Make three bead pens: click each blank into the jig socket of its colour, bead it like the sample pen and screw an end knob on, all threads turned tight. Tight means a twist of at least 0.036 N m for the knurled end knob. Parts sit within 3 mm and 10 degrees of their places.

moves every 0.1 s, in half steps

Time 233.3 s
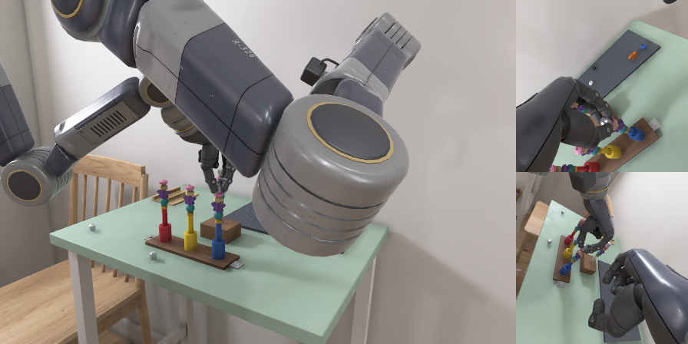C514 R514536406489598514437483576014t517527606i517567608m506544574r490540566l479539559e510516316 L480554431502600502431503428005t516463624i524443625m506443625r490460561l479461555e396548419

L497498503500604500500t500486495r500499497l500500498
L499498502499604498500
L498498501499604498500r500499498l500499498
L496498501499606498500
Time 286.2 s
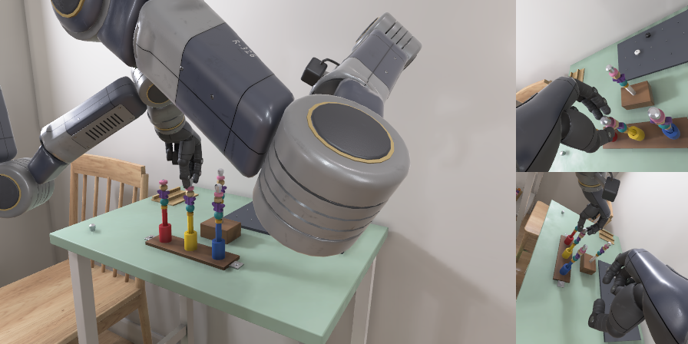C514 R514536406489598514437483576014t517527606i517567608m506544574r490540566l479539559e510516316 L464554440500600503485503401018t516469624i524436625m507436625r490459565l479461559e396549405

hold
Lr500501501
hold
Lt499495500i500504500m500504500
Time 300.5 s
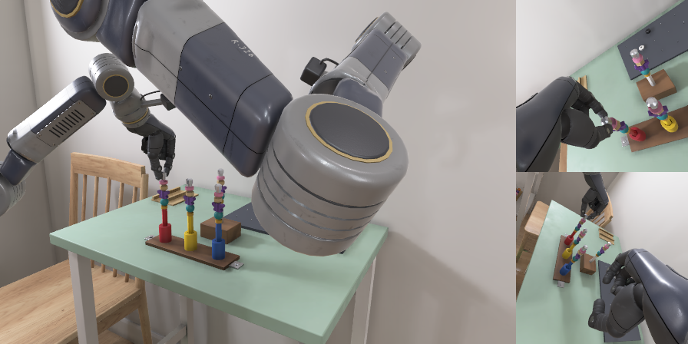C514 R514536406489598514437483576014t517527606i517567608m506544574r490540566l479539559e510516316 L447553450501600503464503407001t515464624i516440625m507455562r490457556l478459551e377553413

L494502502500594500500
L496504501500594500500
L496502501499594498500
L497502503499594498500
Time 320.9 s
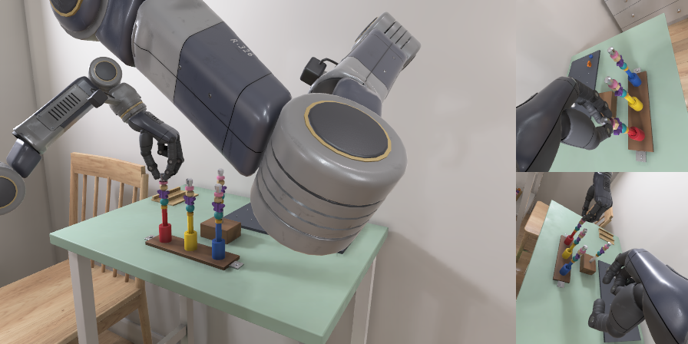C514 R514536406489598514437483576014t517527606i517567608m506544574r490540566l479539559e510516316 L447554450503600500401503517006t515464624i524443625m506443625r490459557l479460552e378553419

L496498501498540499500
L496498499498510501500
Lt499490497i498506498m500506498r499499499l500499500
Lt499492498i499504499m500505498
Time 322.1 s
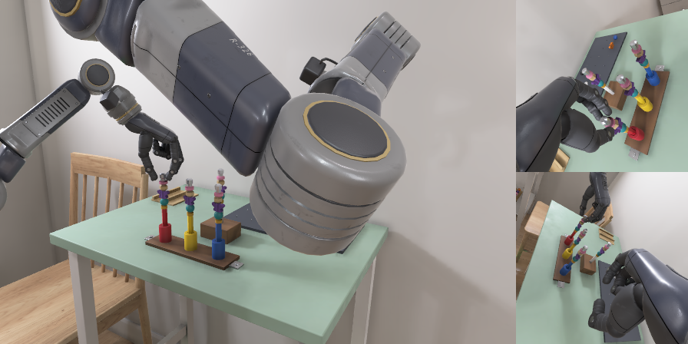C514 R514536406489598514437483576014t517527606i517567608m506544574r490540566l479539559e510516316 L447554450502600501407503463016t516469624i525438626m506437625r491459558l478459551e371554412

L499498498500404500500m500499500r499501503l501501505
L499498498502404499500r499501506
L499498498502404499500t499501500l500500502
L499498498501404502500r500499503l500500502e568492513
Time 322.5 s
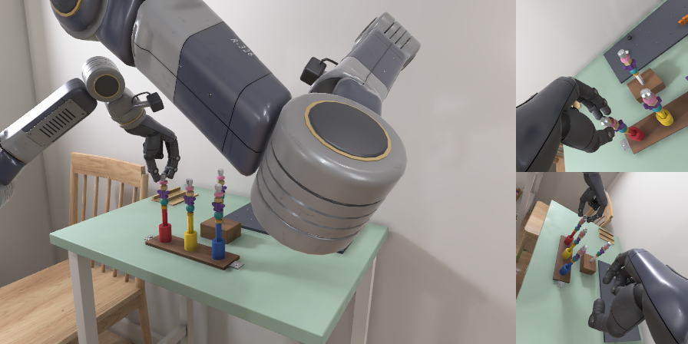C514 R514536406489598513437483576014t517527606i517567608m506544574r490540566l479539559e510516316 L447554450502600503455503411018t515469624i524437626m506436625r490460564l479460556e375553414

L499498498501428502500r500500502
L498500499500466500500l500500502
L496500499r500500501
Ll500500501
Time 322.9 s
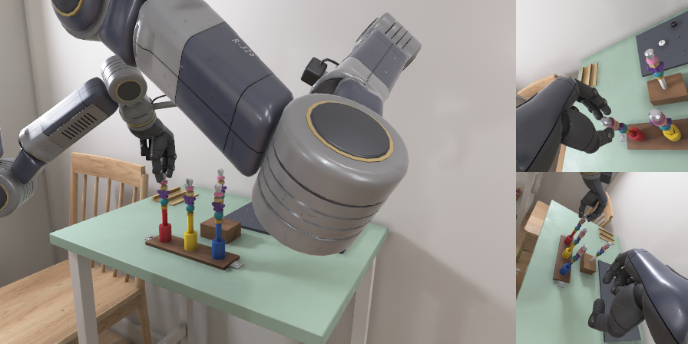C514 R514536406489598513437483576014t517527606i517567608m506544574r490540566l479539559e510516316 L448554450501600503486503401018t515470624i524437626m506436625r490460566l478461558e382552414

Ll501500501
hold
Lt500495500i500506500m500505500
hold
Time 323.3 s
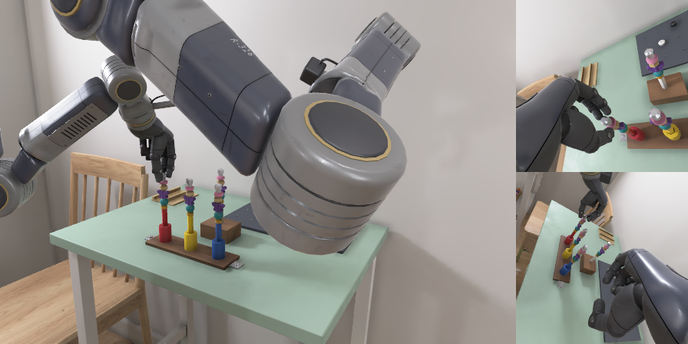C514 R514536406489598514437483576014t517527606i517567608m506544574r490540566l479539559e510516316 L448554450500600503486503401016t515469624i524438626m506438626r490460566l479461559e383552414

Lt500495500i500506500m500506500
Lt500495500m500506500
Lt500499499m500501499
Lt501493498i499505498m500503498r500500499l500500499
Lt501490496i499507497m500504497r500500497l500500497
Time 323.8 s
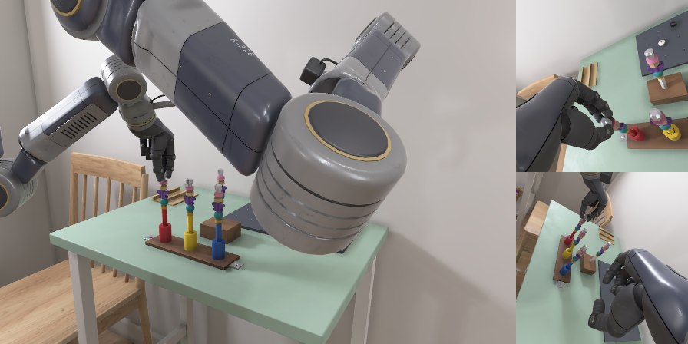C514 R514536406489598514437483576014t517527606i517567608m506544574r490540566l479539559e510516316 L448554450500600503486503401008t515465624i524443626m506442626r490460566l479461559e383552414

hold
L498500499500512500500t501490497m499505498r500500497l501500497
L496500501500556500500r500500497
L496500501500596500500t501490497i498506498r500500497l500499498
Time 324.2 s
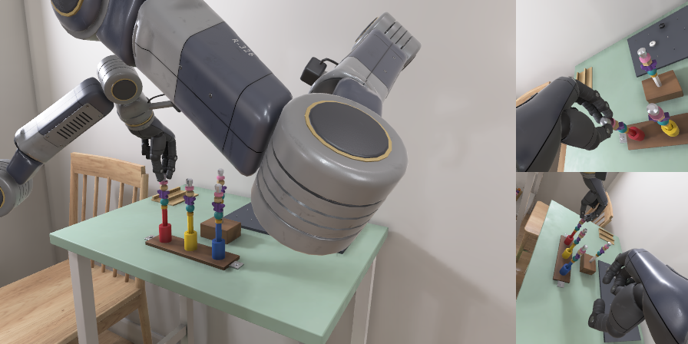C514 R514536406489598514437483576014t517527606i517567608m506544574r490540566l479539559e510516316 L448554450500600503468503405006t515464624i525444625m506443625r490460562l479460555e379553414

L494500502500612500500t501489497i498506498m500505498r500500497l500500498
L494500502500614500500t501487496i498507498m500506498r500500497l500500498
L496500501499612498500i498508497m500506497l500499498
L497500503499612498500r500499498l500499498
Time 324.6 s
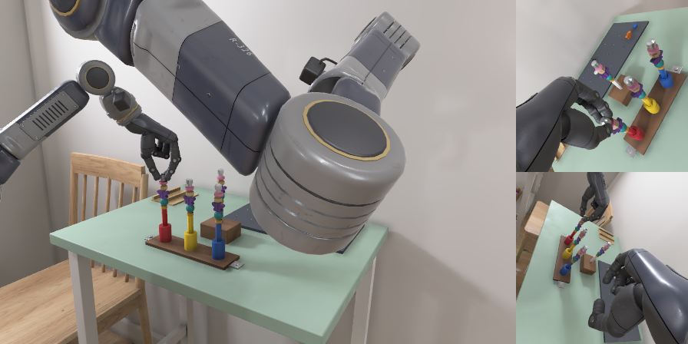C514 R514536406489598514437483576014t517527606i517567608m506544574r490540566l479539559e510516316 L447554450502600501408502460005t515463624i524443626m506443625r490460559l479460553e372554412

L497500503499616498500
L497498503498612499500
L497498503498574499500r500499499l500499499
L496498501499530498500
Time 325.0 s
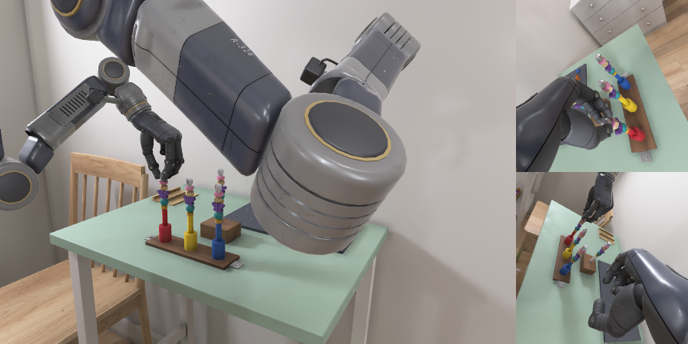C514 R514536406489598513437483576014t517527606i517567608m506544574r490540566l479539559e510516316 L447554451503600499405503532005t515464624i524444625m506443625r490459557l478459551e381552421

L498498499500506500500
L498498499t500487495r499499499
Lt500489496i498507498m500505498
L498498501500502500500t500496499i499502499m500502499r500499500
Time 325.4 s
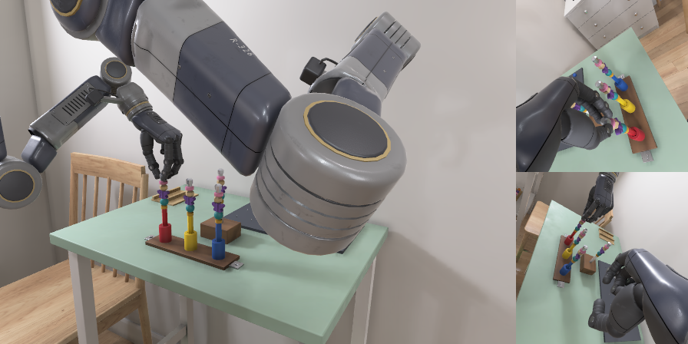C514 R514536406489598514437483576014t517527606i517567608m506544574r490540566l479539559e510516316 L447554450503600499406503535005t515464624i524443625m506443625r490458556l478458551e382552421

L498498499500500500500t500501500i500499500m500499500r501501501
L498500499500468500500t500502500i500498500m500498500
L498500499500428500500t500503500i500497500m500497500
L495500497500408500500t500504500i500496500m500496500
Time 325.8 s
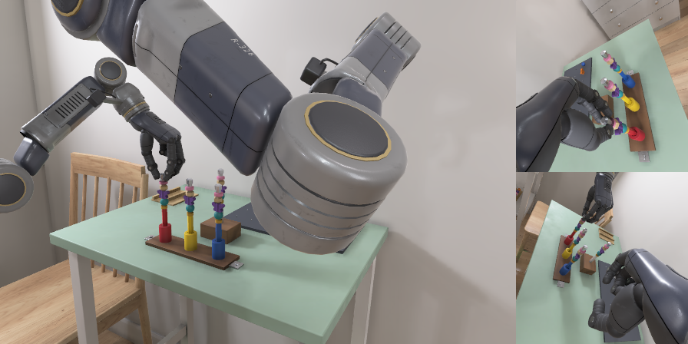C514 R514536406489598513437483576014t517527606i517567608m506544574r490540566l479539559e510516316 L447554450503600499401503510011t515467624i524441626m506441625r491459557l478458551e378553417

L495498495502404499500
L497498497502404499500i500497500m500498500r500501502l500501503
L499500498502404499500m500499500r499501506
L501500498500404500500l500502506
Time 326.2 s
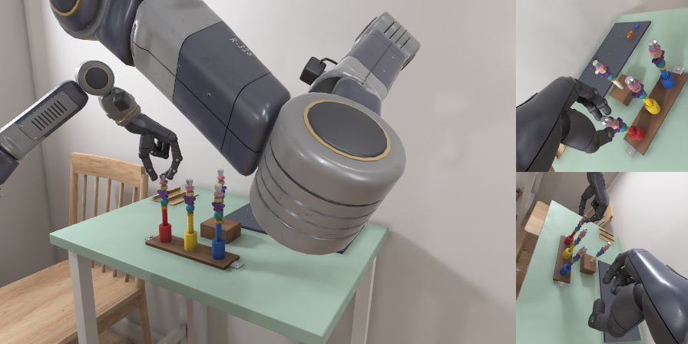C514 R514536406489598514437483576014t517527606i517567608m506544574r490540566l479539559e510516316 L447554450502600502419503442017t515469624i524437626m506438625r491460560l478459553e370554411

L499500498500404500500m500499500r500501503
L500498500502404499500r500500502l500500503
L499498498502408499500r500500502l501500502
L498498499500440500500
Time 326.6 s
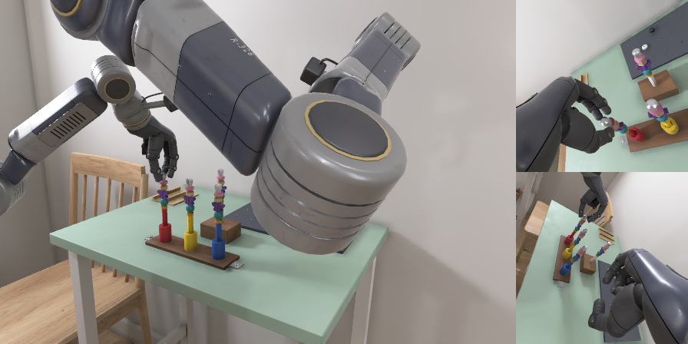C514 R514536406489598513437483576014t517527606i517567608m506544574r490540566l479539559e510516316 L448554450501600504476504403018t515470624i524437626m506437625r490460564l478460558e380553414

L498500499501478502500r500500502
L496502499499496502500l500501501
Lr500499501
L498498501500500500500t500497500i500504500m501503500l500500501
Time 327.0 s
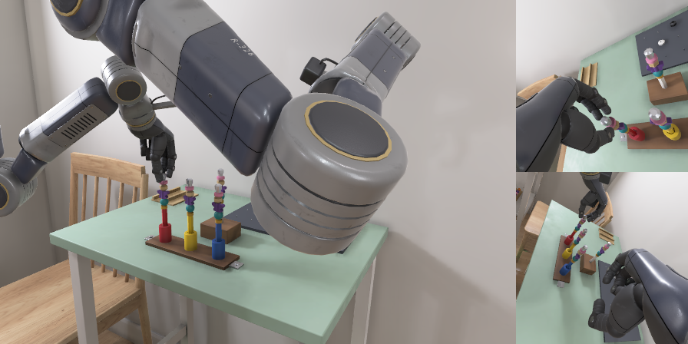C514 R514536406489598513437483576014t517527606i517567608m506544574r490540566l479539559e510516316 L448554450500600503486503401018t515470624i524437626m506437625r490460566l479461559e382552415

L498498501t500496500i500506500m501504500
Lt500496500i500506500m500505500
Lt500496500i500506500m500505500
Lt500498500i499507499m500505500
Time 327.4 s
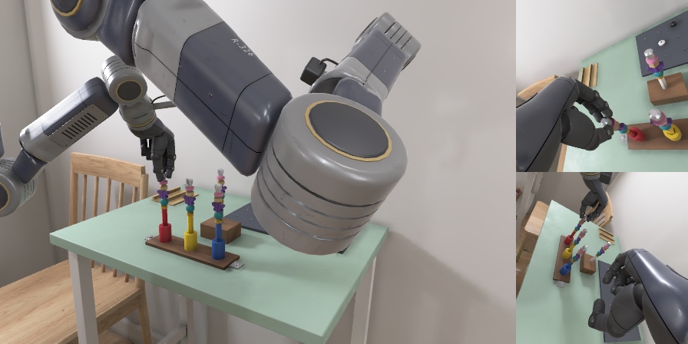C514 R514536406489598514437483576014t517527606i517567608m506544574r490540566l479539559e510516316 L448554450500600504486504401009t515466625i524443626m506442625r490460566l479461560e383552415

Li499503499m500501499
Lt500493497i499504498m499502498r500500499l500500499
Lt501487495i498505497m499504497r500500497l501500497
L498500499500506500500t501490497i499505498m500504498
L496500499498544501500r500500497l501500497
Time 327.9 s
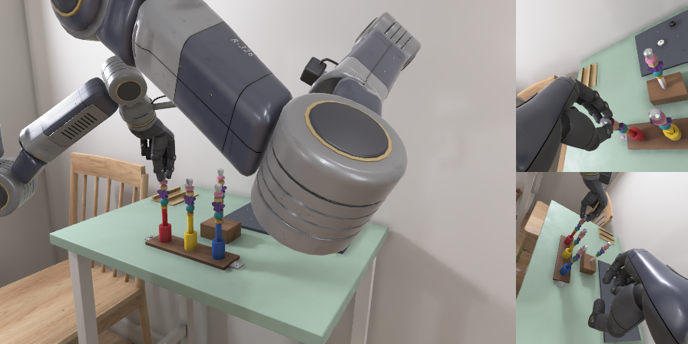C514 R514536406489598514437483576014t517527606i517567608m506544574r490540566l479539559e510516316 L448554450500600504484503401006t515464624i524444625m506443624r490460564l479461557e382552415

L494500500498590501500i499506498r500500497
L492500500499610498500r500500497l500500498
L494500502499614498500t500489496i498507497m500505498r500500497l500500498
L496500501499614498500t500488496i498509497r500500497l500500498
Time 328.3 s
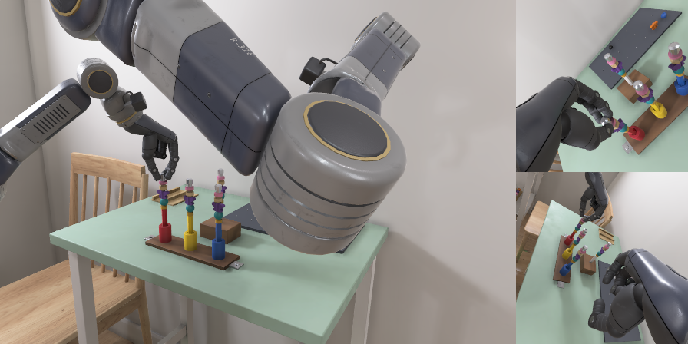C514 R513536406489598514437483576014t517527606i517567608m506544574r490540566l479539559e510516316 L447554450501600501421502438006t516464624i524443626m506443624r490460560l479461555e371554412

L496500501499612498500l500499498
L496500501499614498500r500499498l500499498
L496498501499616498500
L496498501499584498500e552490546
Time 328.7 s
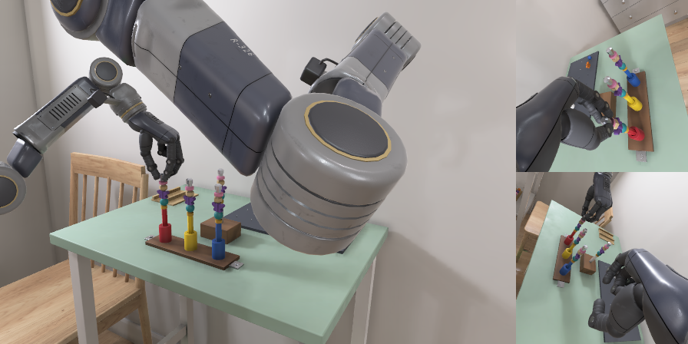C514 R514536406489598514437483576014t517527606i517567608m506544574r490540566l479539559e510516316 L447554450503600500400503508005t517464624i525444626m507443624r491459558l479460552e379552419

L496498501499536498500t499488496r499499499l500499499
hold
hold
L498498499500504500500t497490496i498508497r500499499
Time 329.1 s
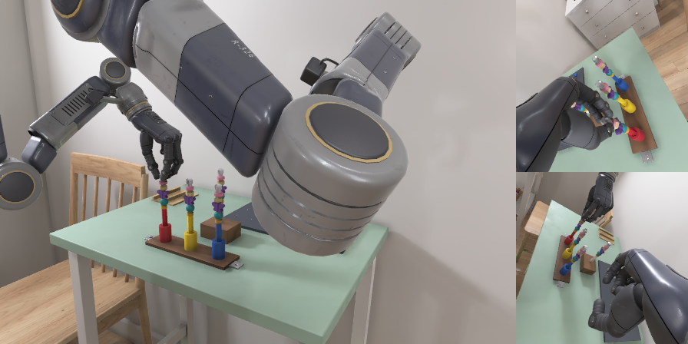C514 R514536406489598514437483576014t517527606i517567608m506544574r490540566l479539559e510516316 L447554450503600499406504534005t517464624i525444626m507444624r490458557l478459551e382552421

L498498499500500500500t499495499i499503499m500502500
L498500499500464500500t500501500i500499500m500499500r500501500
L497500497501424502500t500502500i500498500m500498500r500501501
L495500497501408502500t500503500i500497500m500497500
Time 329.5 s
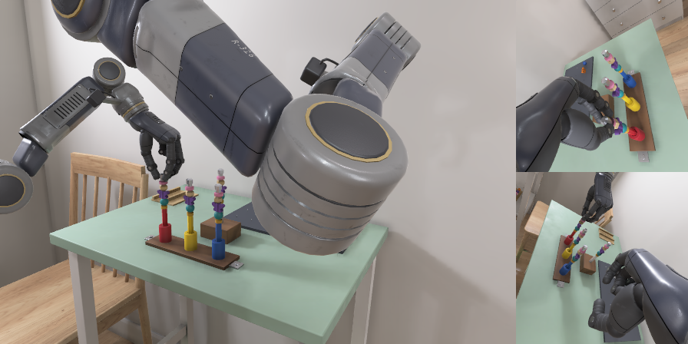C514 R514536406489598513437483576014t517527606i517567608m506544574r490540566l479539559e510516316 L447554450503600499400503508009t517466624i525442626m507442625r490459557l478459551e378553417

L497498497500404500500t500503500i500496500m500496500
L498500499502404499500t500502500
L499500498502404499500
L499498498502404499500i500497500r500500502l500501502
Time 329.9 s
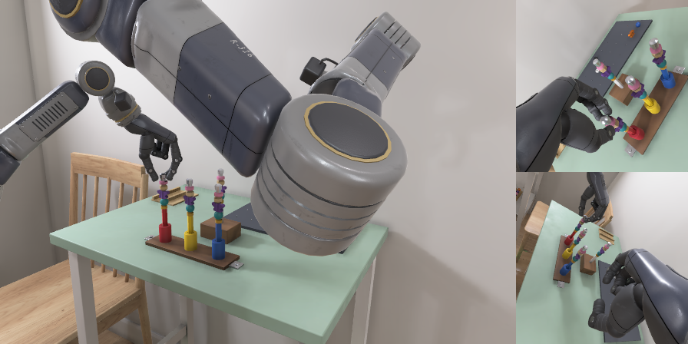C514 R514536406489598514437483576014t517527606i517567608m506544574r490540566l479539559e510516316 L447554450502600501414502448015t517468624i525438626m507438625r490459557l478459551e371554411

L499498498502404499500t499501500i499498499m500499500r500502503l500501503
L499498498502404499500t498501500r500501505l501503504
L499498498500410500500i499500500l501501505
L499498498500442500500t499501500
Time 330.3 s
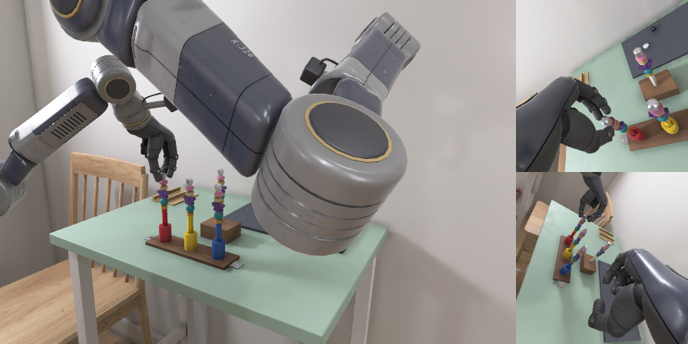C514 R514536406489598514437483576014t517527606i517567608m506544574r490540566l479539559e510516316 L447554450501600503477503403017t516469624i524436625m507437625r490460562l479461556e380553414

Lr500500502l500499503
Lr500500502l500500502
Lr500500502
Lt500497501i500505500m500503501r500500502
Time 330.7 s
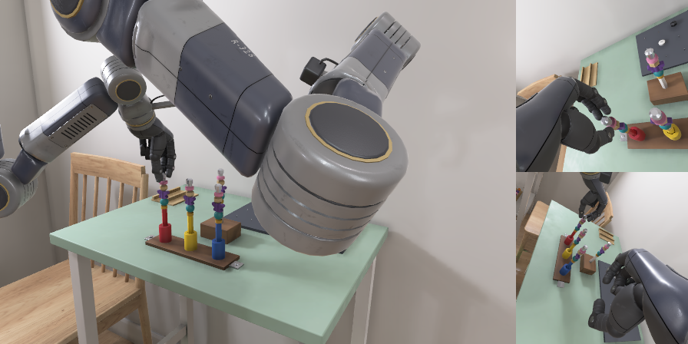C514 R514536406489598513437483576014t517527606i517567608m506544574r490540566l479539559e510516316 L447554450500600503486503401017t515469624i524436626m507437625r490460564l479461559e383552415

Lm500504501
Lt500496500i500506500m500505500
Lt500494500i500506500m500506500
Li500501500m500506500
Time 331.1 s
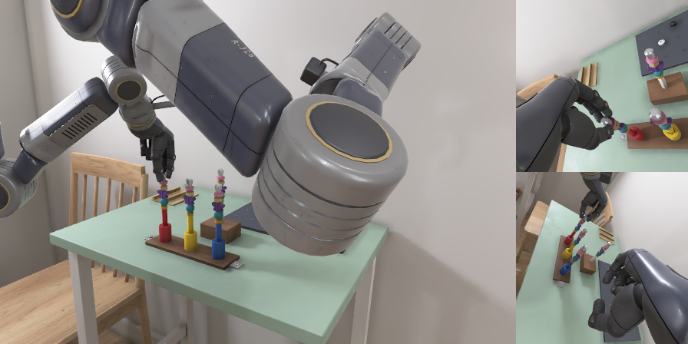C514 R514536406489598514437483576014t517527606i517567608m506544574r490540566l479539559e510516316 L448554450500600503486503401009t515466625i524442626m507442626r490460566l479461559e383552415

Lt500497499i499503499m500502499
Lt500492497i499505498m499503497r500500499l500500499
Lt501490496i499507498m499504497r500500497l501500497
L498500501500506500500
L496500501500538500500t501489497i498508498m500505498r500500497l501499497
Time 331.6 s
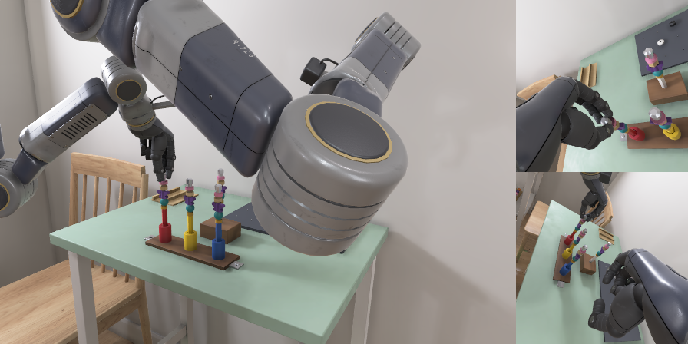C514 R514536406489598514437483576014t517527606i517567608m506544574r490540566l479539559e510516316 L448554450500600503484503401006t516464624i524443626m506443625r490460563l479461557e382553415

L496498501500572500500m500505498r500500497
L494498500500588500500l500500498
L494500502499590498500t499487496i498508497m500505498r500500497l500500498
L496500501499590498500t498486495i498510496l500500498
